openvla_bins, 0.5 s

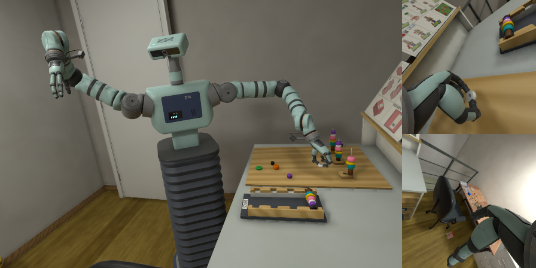R -472 -142 860, 13 95 28, 19 26 -95, 81, tips 13 -10 103, 18 89 104, 3 90 105. L 517 138 1069, 13 95 28, -50 -18 85, 10, tips 15 -23 90, 15 -54 91, 5 -37 60. Base. Camera 565, -13 -95 -29

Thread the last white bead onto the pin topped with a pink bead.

128 128 128 128 128 128 255 128 128 128 128 128 128 128 128 128 179 60 89 128 128 128 0 128 127 128 128 129 128 128 128 126 128 128 128
